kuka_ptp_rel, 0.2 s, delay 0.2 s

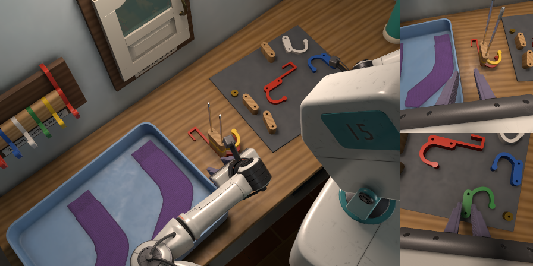R joints 31 103 -74 128 -133 39 67, 309 -461 26, 32 -9 -94, -27 -96 0, 23. L joints 85 18 -97 121 -133 85 92, 437 -19 155, 55 -17 -82, -27 -96 1, 39. Torso joints 398. Base. Camera 98 384 1331, 33 -34 -88, -81 -59 -8

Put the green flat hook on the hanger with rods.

R: PTP_REL {A1 -0.32, A2 5.06, A3 5.06, A4 1.95, A5 13.27, A6 -4.40, A7 -16.80}
R: GRIP(0.0)
L: PTP_REL {A1 -1.94, A2 3.83, A3 7.73, A4 -4.69, A5 12.31, A6 -6.42, A7 -4.58}
L: GRIP(29.2)
